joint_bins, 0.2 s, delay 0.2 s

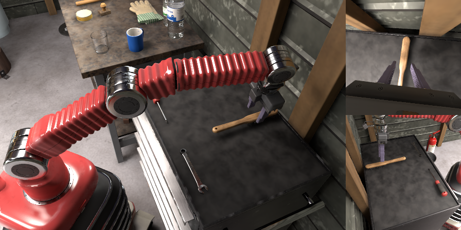R joints 60 50 38 15 87 -14, 451 -621 73, 26 5 -96, -69 -68 -23, 52. Camera -273 -611 806, 61 26 -75, 38 -92 0

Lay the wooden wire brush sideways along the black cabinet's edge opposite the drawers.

127 127 138 128 119 127 72
